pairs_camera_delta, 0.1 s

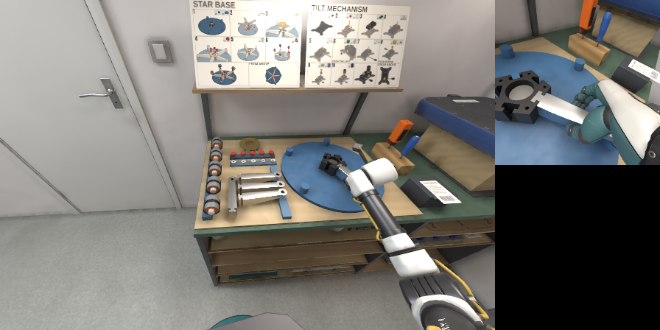R 452 60 738, -18 41 89, 90 -29 32, 31, tips 16 23 124, 24 70 125, 6 69 126, -10 43 56, -22 41 51. Base. Head -13 35. Camera 608, 2 -74 -67

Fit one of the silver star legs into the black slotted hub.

position x=+0 y=+0 z=+0 grip=+12 thumb thumb_x=-1 thumb_y=-6 thumb_z=+0 index index_x=+0 index_y=+7 index_z=+0 middle middle_x=+0 middle_y=+7 middle_z=+0 ring ring_x=+0 ring_y=-3 ring_z=+3 little little_x=+1 little_y=-3 little_z=+3 | base forward=+0 left=+0 turn_left=+0.0
